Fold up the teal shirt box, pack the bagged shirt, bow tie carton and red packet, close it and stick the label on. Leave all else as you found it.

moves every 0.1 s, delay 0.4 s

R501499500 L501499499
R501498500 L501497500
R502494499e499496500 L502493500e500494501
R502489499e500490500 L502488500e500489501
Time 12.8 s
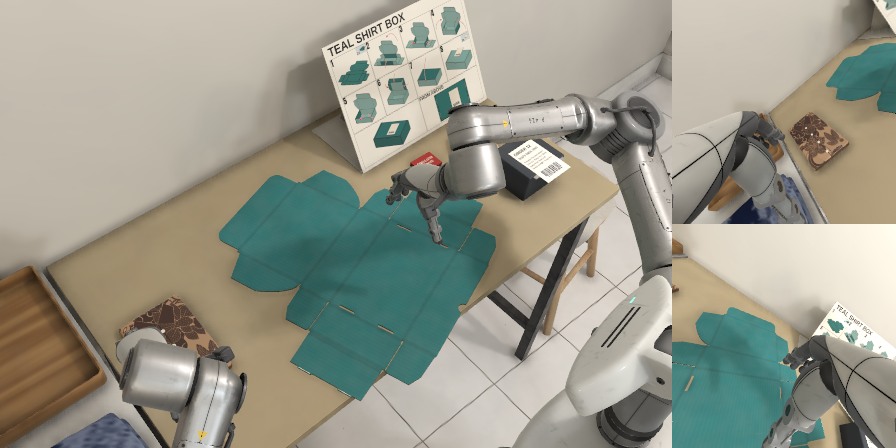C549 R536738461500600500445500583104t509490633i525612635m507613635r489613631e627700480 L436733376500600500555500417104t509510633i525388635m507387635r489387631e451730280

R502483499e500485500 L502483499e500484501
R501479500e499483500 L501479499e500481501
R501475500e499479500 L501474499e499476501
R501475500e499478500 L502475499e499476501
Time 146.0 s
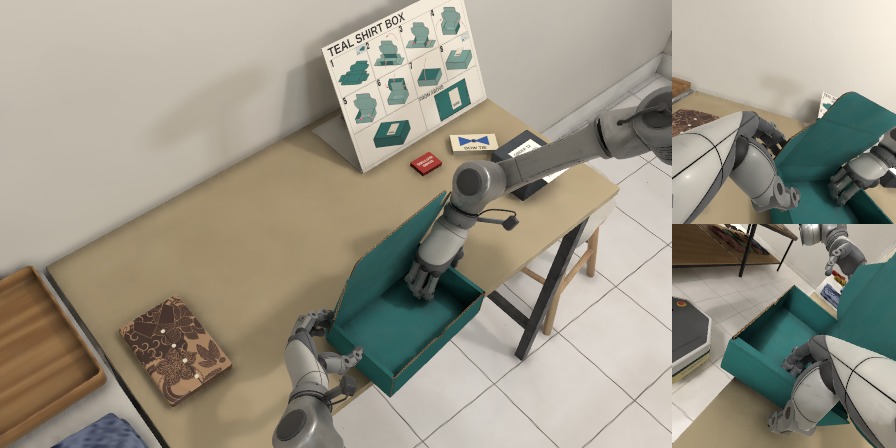C549 R552779453505600505429508430056t513514634i525587635m506587635r489587631e635680460 L503746403558550564570509429058t513485634i526409635m506411635r489413632e486719265

Ri498503501 L508491530e494500532
L503493529
L499495525i501500500
Ri498503500 L498497516i501497500
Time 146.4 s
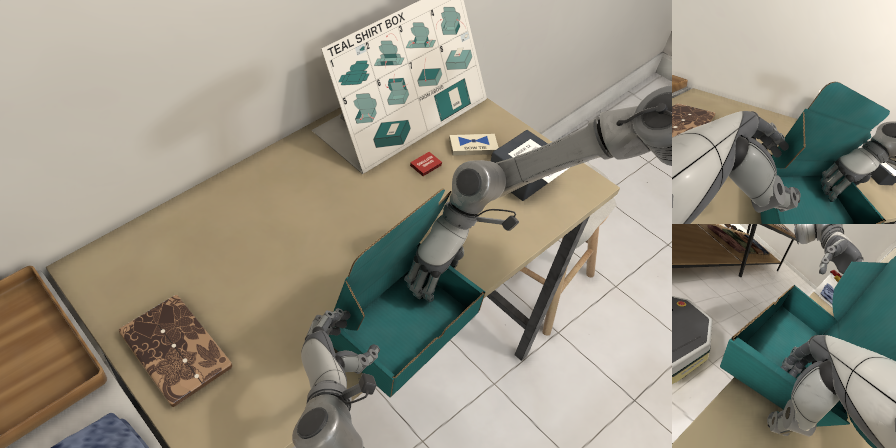C549 R552779453505600506429508430056t513514634i525586635m506587635r489587631e635680460 L510747404558550564570509429056t513485634i524411635m506414635r489413632e487722269

Li501495500
Li501495500m501500500
Ri499504501 Li501495500
Li501494500
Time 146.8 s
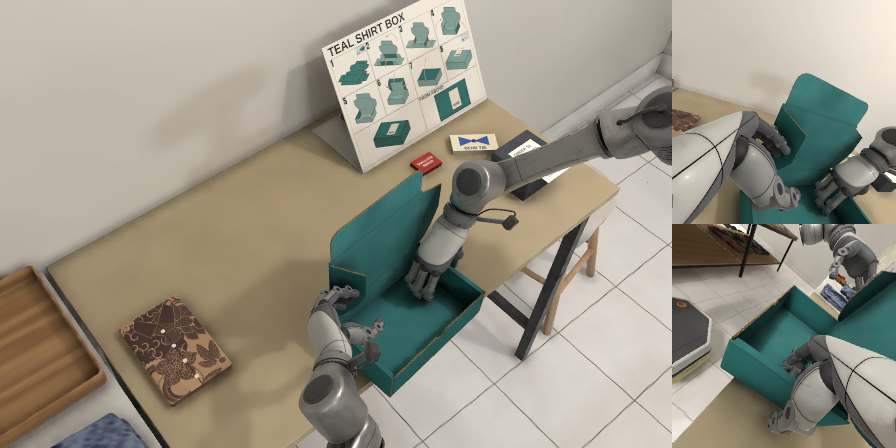C549 R552779453505600505429508430056t513514634i525586636m507587635r489587631e635680460 L512744415559550564570508429052t513485634i524420635m506413635r489413632e485722280

hold
Rm500500501 Li500495501
L501501494i500495501
L502502481
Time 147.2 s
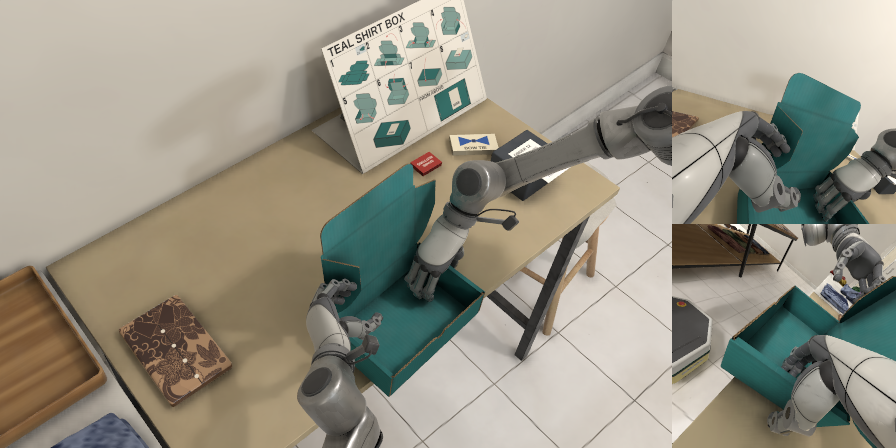C549 R552779453505600505429508430056t513514634i525586635m507586635r489587631e635680460 L511744418559550564570509429053t513485634i525418635m506413635r489413632e485722281

L500502473
L497501473
L488501473
Ri499504500 L474501470i500501500
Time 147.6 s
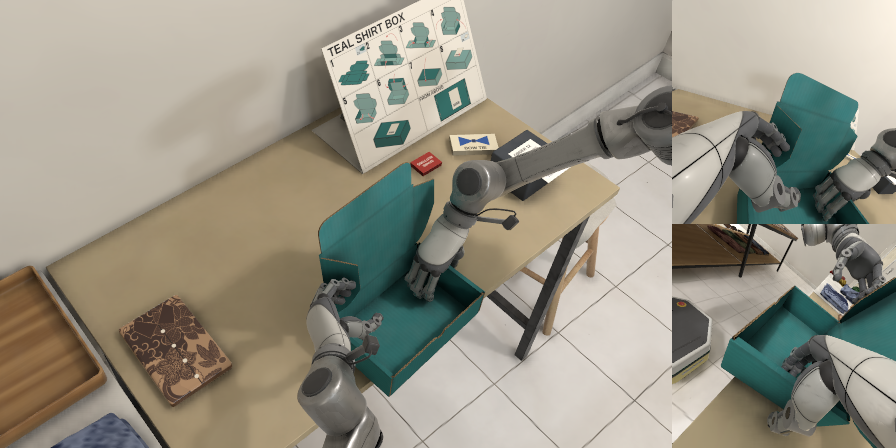C549 R552779453505600505429507430056t513514634i525587636m507587635r489587631e635680460 L512744417559550564570509429055t513485634i525413636m507413635r489413632e485722280

L479501476497500503500i500502499
L501503493493499509500i500503499
Rm500501500 L521503508490498513500i500502500e486484522
L527504513489498514500e485486532
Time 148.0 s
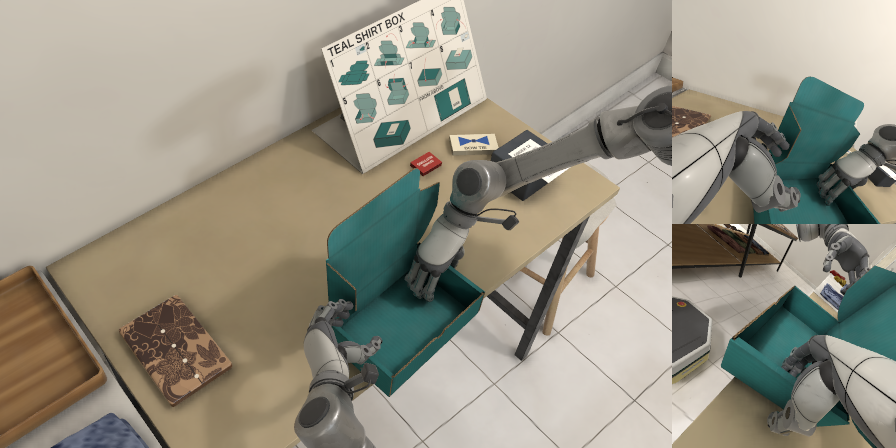C549 R552779453505600505429508430056t513514634i525587636m506587636r489587631e635680460 L511744407559550564570509429057t513485634i525410636m507413635r489413632e486720269

L527504512488498514500e488489537
Rm500500501 L526504511488498514500
L525504512488499514500
L524505515487499514500
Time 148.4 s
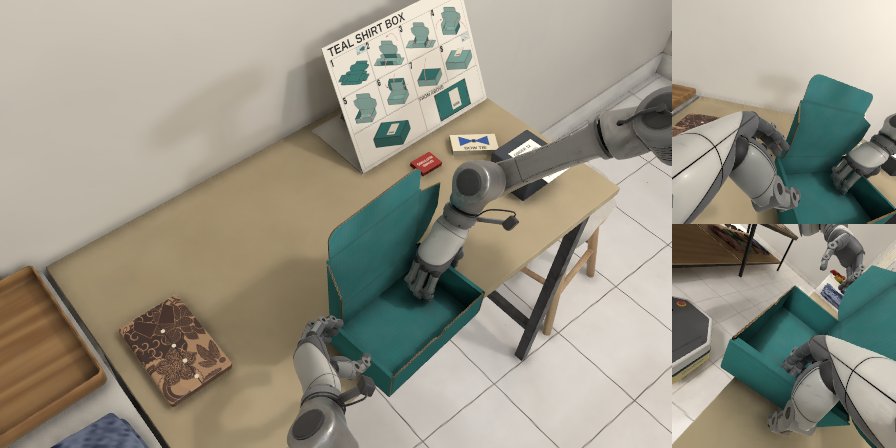C549 R552779453506600506429508430056t513514634i525586635m506586635r489587631e635680460 L508746400552561560570510429055t513485634i525413635m507413635r489413632e482713267

Ri500503501 L521506518486499513500
L519507520485499512500e501493560
L517508522485499511500m499499500e504491561
L515508525484499511500e508490562
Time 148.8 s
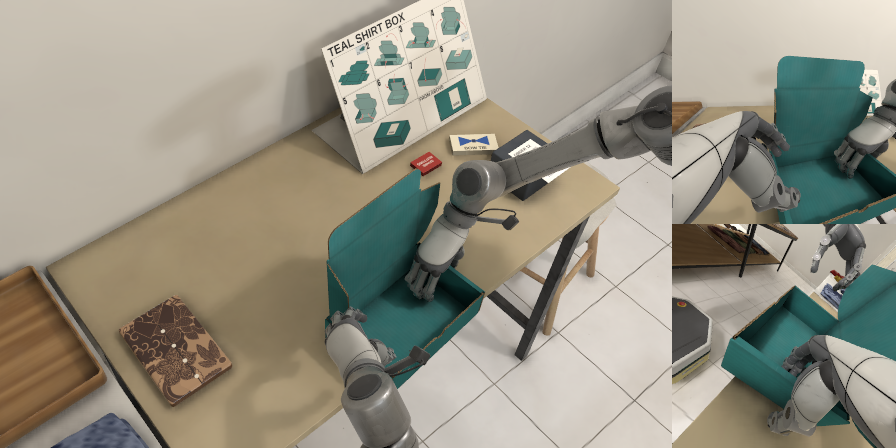C549 R552779453506600505429508430056t513514634i525587635m506587635r489587631e635680460 L517749405536579550570512430055t513485634i525413636m507414635r489413632e479711282

L514509526484499510500e513490561
L514510526484499509500e517490559
Rm500500501 L513513525485499509500m501499500e520492554
L511519524486500509500m501500500
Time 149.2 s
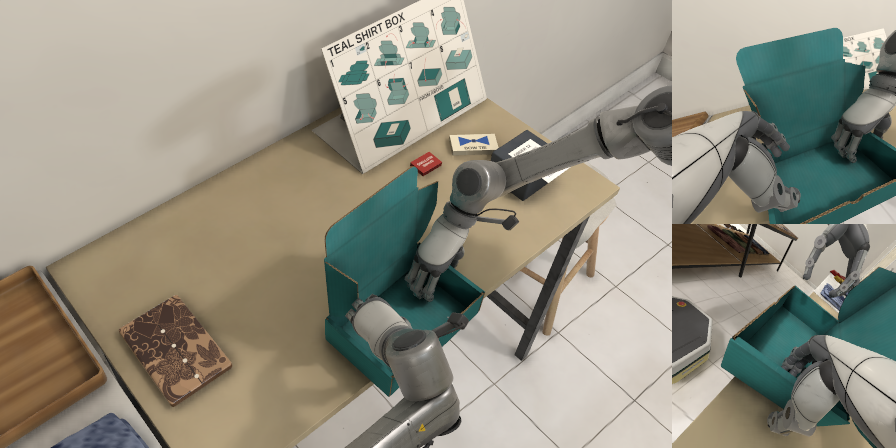C549 R552779453505600505429508430056t513514634i525587635m507587635r489587631e635680460 L525752412520592533570510429055t513485634i525413636m507414635r489413632e479709306

L505529521489500507500
Ri499502501 L500539515494500504500
L496541509e513517505
L495536504500500500500e508515499
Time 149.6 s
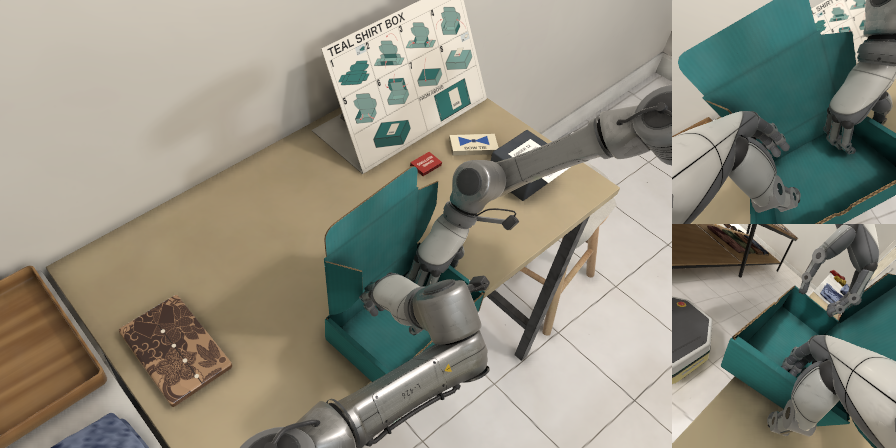C549 R552779453505600505429507430056t513514634i525587635m507587635r489587631e635680460 L530757421507599511570503429055t513485634i525413636m506413635r489413632e485705331

L497528501e506513498
L498524500e506513498
L500518500e505509498
Ri500502500 L500513499
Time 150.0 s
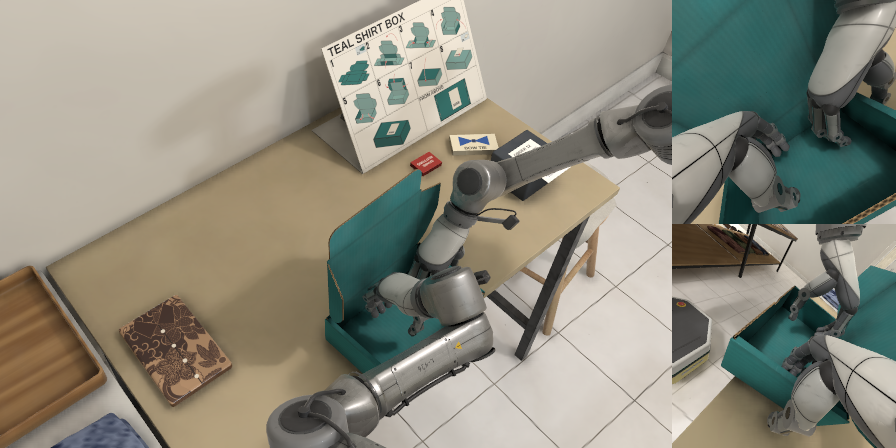C549 R552779454505600505429507430057t513514634i525587636m507587635r489587631e635680460 L530770428500600499570500428055t513485634i525413636m507413635r489413632e493709340

Li500498500
hold
hold
R503488499500500499500 Lt500499501i501497501m500499501
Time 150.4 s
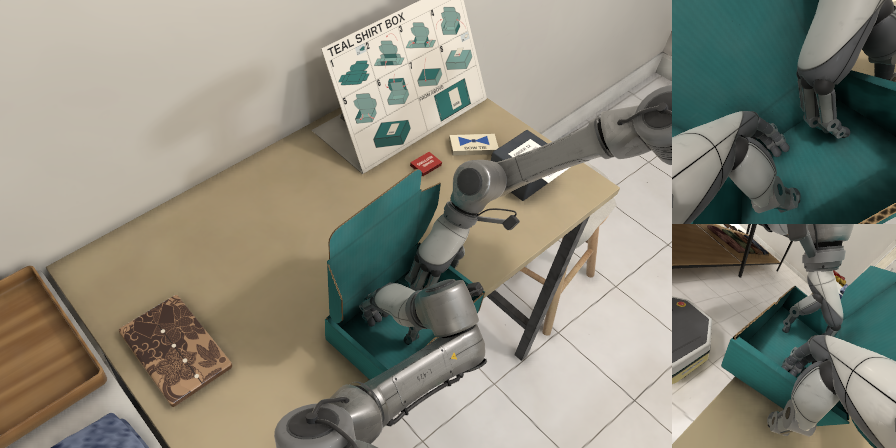C549 R552779453505600505429508430057t513514634i524587636m506587636r489587631e635680460 L529780429499600501570501429055t513485634i525415635m507414635r489413632e495713340

R504466497499501501500 Li501496501
R505448498496502504500i500499500 Lt500498501m500498501
R509448499493503506500i500498500m500500499 Lt501496501i501494501m500496502
R511460504490506507500 Li501493500m500496501
